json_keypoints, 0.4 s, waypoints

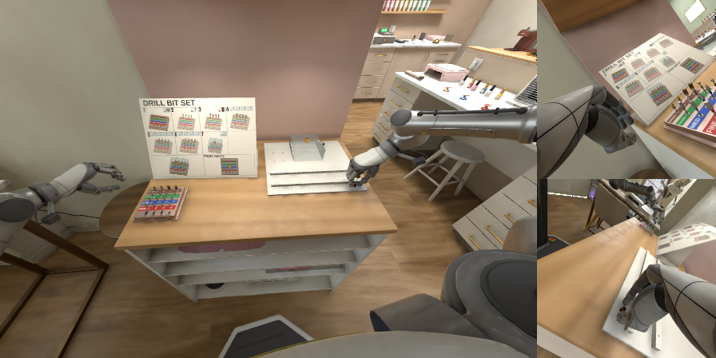R 505 -456 26, 0 0 -100, 18 98 0, 6, tips 16 35 134, 17 66 135, 7 47 78, -11 43 69. L 669 381 76, 47 -33 -82, -67 47 -57, 15, tips 16 -35 134, 24 -66 136, 6 -66 135, -11 -67 131. Base. Head -14 45. Camera 133 -20 519, 68 -17 -71, -24 -97 0
{"right": {"points": [505.0, -455.8, 145.9, 502.8, -468.3, 25.9, 507.3, -442.9, 25.9], "thumb": [16.0, 34.9, 134.3], "index": [16.6, 66.3, 135.2], "middle": [7.1, 47.4, 77.7], "ring": [-10.6, 43.3, 69.3]}, "left": {"points": [613.2, 420.4, 174.7, 657.8, 388.9, 66.4, 680.9, 372.5, 86.2], "thumb": [16.0, -35.2, 134.1], "index": [24.4, -65.8, 135.6], "middle": [6.4, -66.2, 135.4], "ring": [-11.1, -66.9, 131.3]}, "base": [0.0, 0.0, 0.000], "head": [-0.244, 0.785]}

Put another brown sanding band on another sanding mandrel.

{"right": {"points": [507.1, -456.4, 146.0, 504.9, -469.0, 26.0, 509.4, -443.4, 26.0], "thumb": [15.6, 35.1, 134.4], "index": [16.2, 66.7, 135.2], "middle": [7.1, 47.4, 79.4], "ring": [-10.6, 43.5, 71.1]}, "left": {"points": [613.1, 420.4, 174.7, 657.7, 388.9, 66.6, 680.7, 372.6, 86.2], "thumb": [15.5, -34.6, 134.9], "index": [24.4, -66.0, 135.6], "middle": [6.3, -66.1, 135.9], "ring": [-11.2, -67.7, 131.4]}, "head": [-0.242, 0.784]}
